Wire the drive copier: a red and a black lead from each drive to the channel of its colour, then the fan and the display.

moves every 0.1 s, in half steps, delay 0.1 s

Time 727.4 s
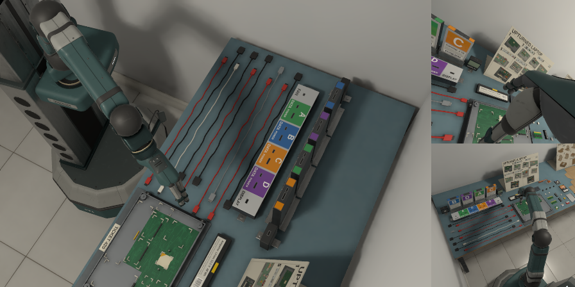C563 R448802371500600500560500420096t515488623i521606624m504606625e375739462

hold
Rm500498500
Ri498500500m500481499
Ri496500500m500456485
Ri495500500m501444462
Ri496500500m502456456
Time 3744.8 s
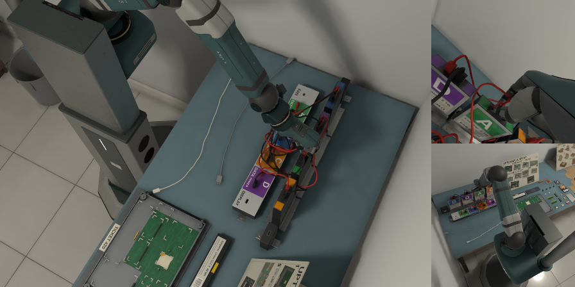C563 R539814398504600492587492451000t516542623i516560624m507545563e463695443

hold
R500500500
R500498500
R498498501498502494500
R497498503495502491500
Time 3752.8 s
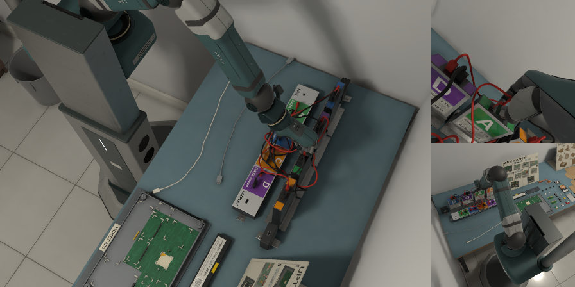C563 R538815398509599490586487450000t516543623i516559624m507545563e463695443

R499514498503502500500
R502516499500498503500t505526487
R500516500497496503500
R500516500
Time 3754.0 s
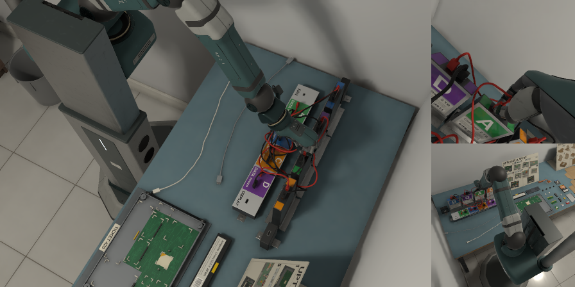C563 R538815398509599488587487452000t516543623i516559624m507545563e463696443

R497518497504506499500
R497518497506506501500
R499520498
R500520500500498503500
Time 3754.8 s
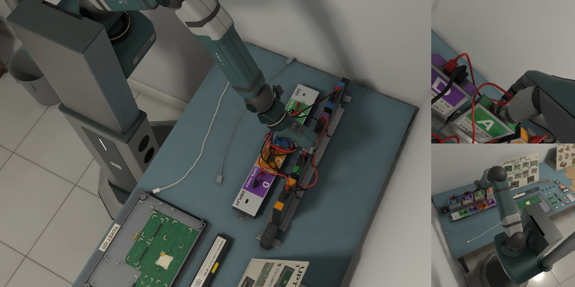C563 R538815398509599489586486451000t515544622i516560625m507545563e463696443

R497520500
hold
Rt505531482i507466481
R498520501500498503500t505532481i507465480
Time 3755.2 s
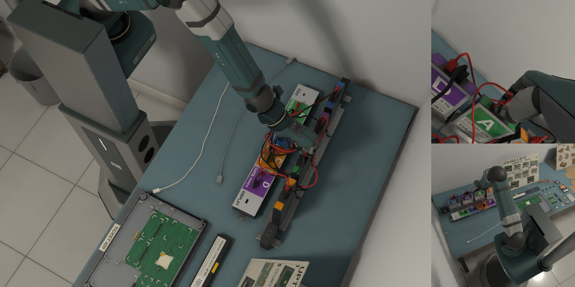C563 R538815398509599489586486451000t515545622i516561625m507545563e463696443

hold
R497522503498498504500t506532481
hold
R496522501503500503500
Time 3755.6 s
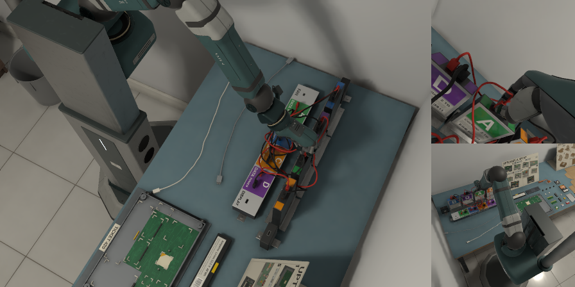C563 R538815398509599488587486452000t515545622i516561625m507545563e463696443

R496522501504504502500
R494524499506506501500
R494524499506506501500
R497524500503502503500
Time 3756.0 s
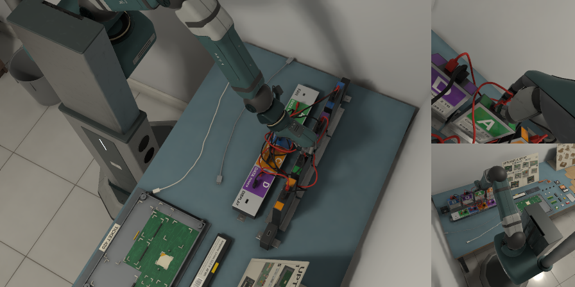C563 R538815398510599490585486449000t515546622i516561625m507545563e463696443

R498524501501498504500
R497524503499496506500
R497526503
hold
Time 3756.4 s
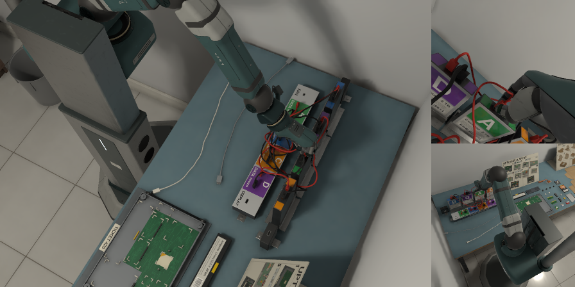C563 R538816398510599489586486451000t515546622i516562625m507545563e463696443

hold
R498526501501498504500t506532480i507462478
R497526503498496504500t506533479i508461477
R497524503
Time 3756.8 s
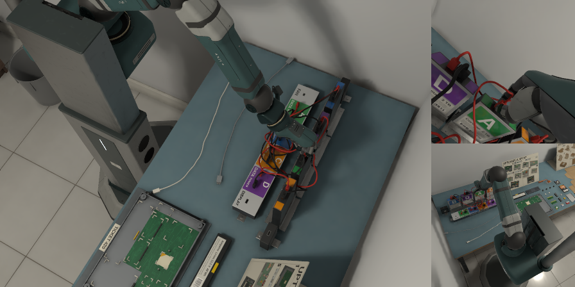C563 R538816398509599488587486452000t515546621i516562625m507545563e464696443

R497524503
R496524501503502503500
R496526501505504503500
R494526499507504502500
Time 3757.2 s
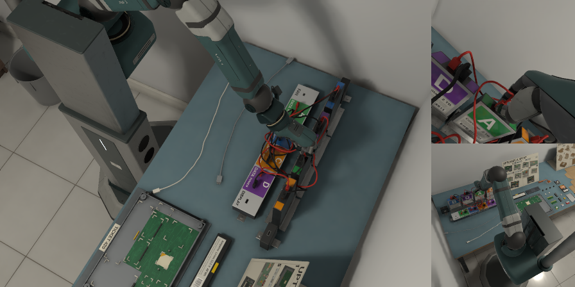C563 R538816399510599488586486451000t514547621i515562625m507545563e464696443

R494526499507504502500
R496526501503502503500
R496526501501498504500
hold
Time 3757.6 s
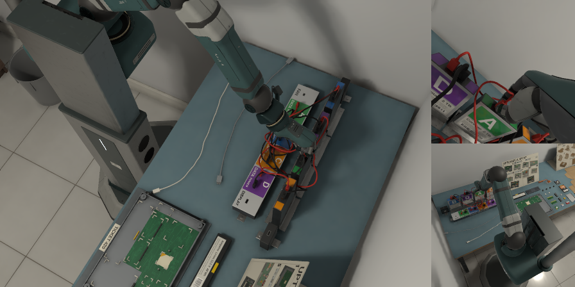C563 R538816399511599489585485450000t514547621i515562625m507545563e464697443

R496526501501498504500
hold
hold
R497522500t505529483i507464481
R499516498t505526486i507467484
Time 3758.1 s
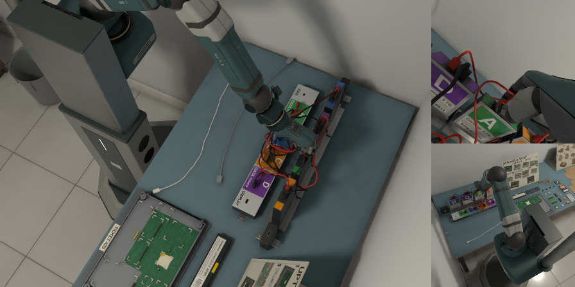C563 R538816399510599488586485451000t514547621i515562625m507545563e464697443

R502512499t505524488i506469486
R502508499t504522489i505471487
R502504499t504522489i505473488
R503500497t504521489i505474488
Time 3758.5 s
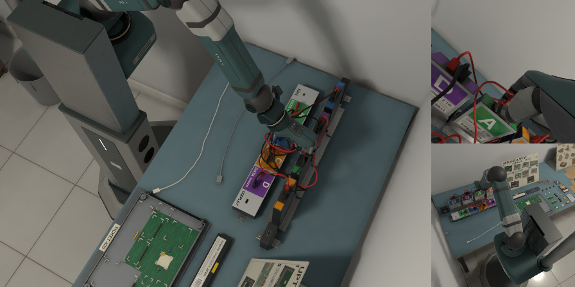C563 R538816398509599489586486451000t515546622i516562625m507545563e463696443

R505496496t503521490i504475489
R505494496t503521490
R505494496
R503494497i504477490
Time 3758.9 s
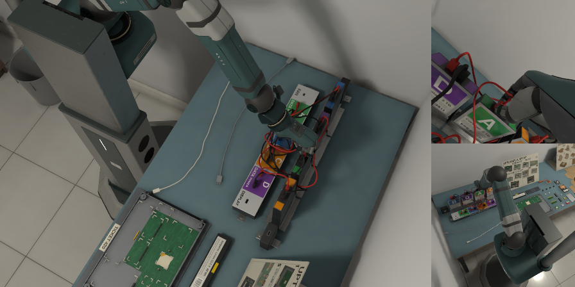C563 R538816398508599490586488451000t515544623i516561625m507545563e463696443

Rt503522490i504478491
Rt503522489
Rt502517492i501483493
R502498499t500506498i501494498
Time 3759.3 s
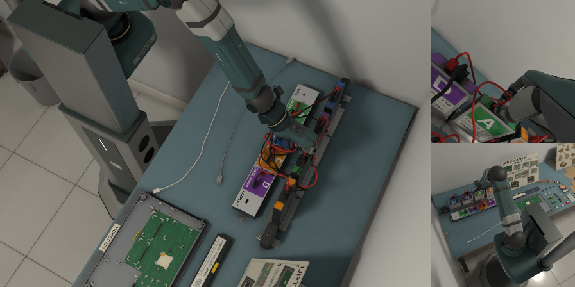C563 R538816398508599490586488451000t515544623i516561625m507545563e463696443

Rt500499500i501501500
R505498496t500497500i501503500
R509496495500500500500t500495500i501505500
R509492495502498506500t500487500i500507500m500499505
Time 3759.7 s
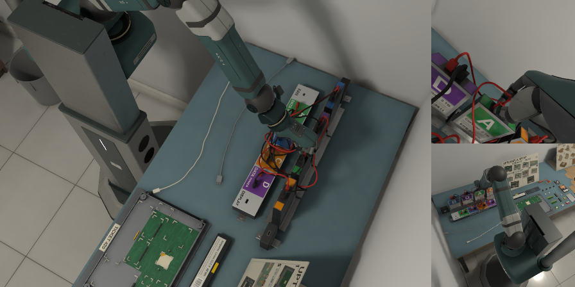C563 R539815398508599490586487451000t515540624i518563625m507545563e463696443

R506486498504496512500t500486500i498503500m500498507
R503480500507496515500t500486500i498499500m500499509
R504476502507496515500t500495501i498498500
R503484503505498509500t500500501m500501504
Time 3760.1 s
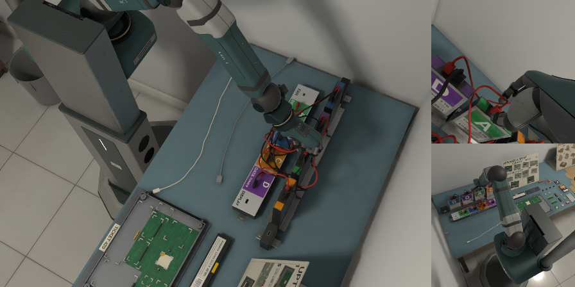C563 R540812398500600493588497452014t515525624i516567625m507543571e463695444

hold
Rt500502500m500500502
hold
R499498498t500498500i500503500
R499488498
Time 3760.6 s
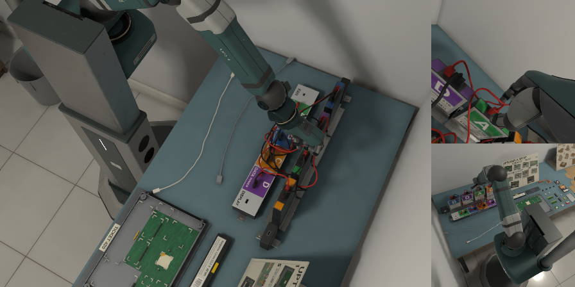C563 R540811398498600495588500453012t515527624i516566625m507543574e462694444

R500474497
R499462496
R497452497499500498500t500499500
R495438497497500497500
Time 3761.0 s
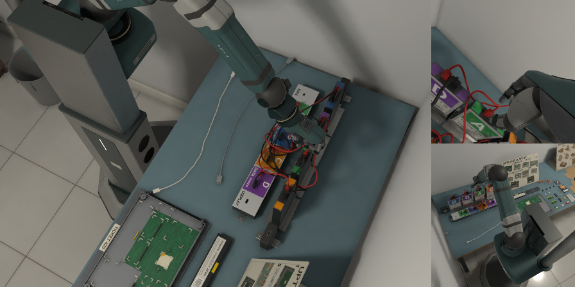C563 R540805397498600494588499453016t515525625i516569625m507543574e460690446

R487424497495500497500
R469422507493500495500
R448428521495500494500
R429450536
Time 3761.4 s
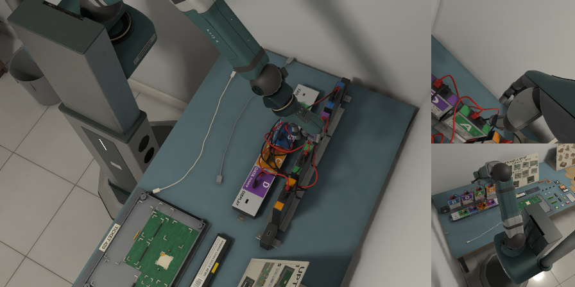C563 R535789398501600491588494453016t515525625i516569625m507543574e450679451

R418474548497498500500
R417496559497494505500
R422508566498488510500
R437518566494480515500
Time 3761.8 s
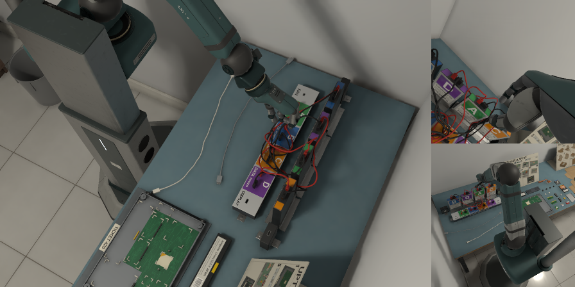C563 R518784409501599488589493456016t515525625i516569625m507543574e438669459

R453526563494474518500
R468530556494470521500
R479528550494470521500
R484526547494470521500
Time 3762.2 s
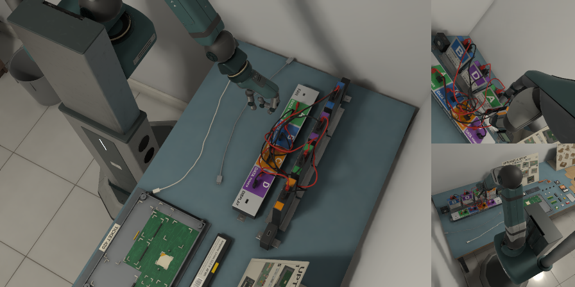C563 R508789421492598482597503474016t515525625i516569625m507543574e436668463

R482526545494470518500
R484524544494470518500
R484522544494468518500
R483522542494468518500
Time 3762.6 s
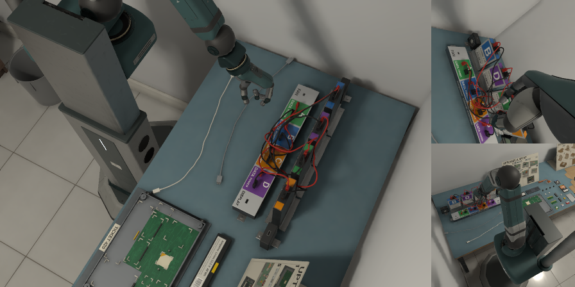C563 R504794430484595474599516496016t515525625i516569625m507543574e438668465

R480522542495468517500
R479520540494470515500
R480518539494468515500
R479518538494468515500
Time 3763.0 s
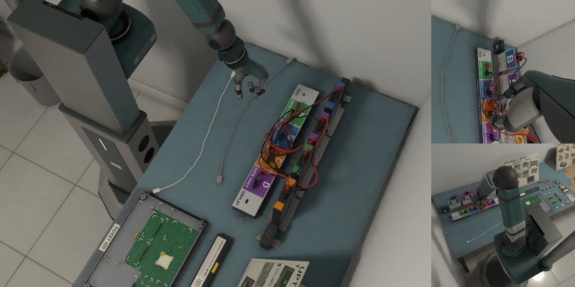C563 R500799438480592465594528518016t515525625i516569625m507543574e439668467

R478518536495468517500
R476518537495468517500
R478516533496470514500
R486510521498482507500
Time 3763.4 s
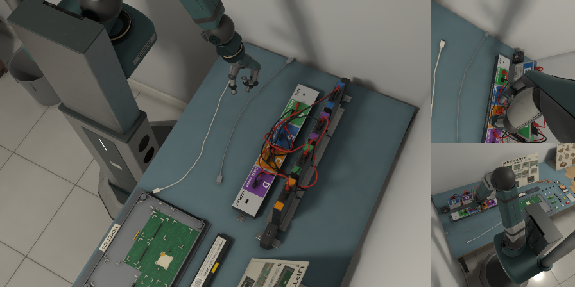C563 R495802445479588457584539538016t515525625i516569625m507543574e441668469

R496502508500494503500
R500500503
hold
hold
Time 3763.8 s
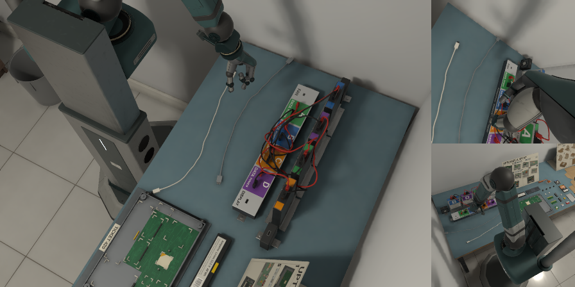C563 R494803447479587455581541542016t515525625i516569625m507543574e441668469

hold
Rt500499500i499502500
Rt500491502i499511502
Rt500478502i499524502
Rt500469499i500529499
Rt500472497i501526496
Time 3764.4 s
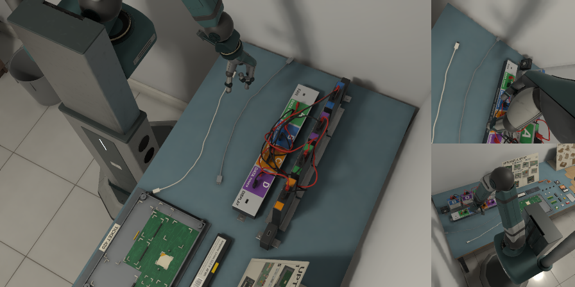C563 R494803447479587455581541542046t515506627i514591627m507543574e441668469

Ri501514496
hold
Rt500497499
hold
hold
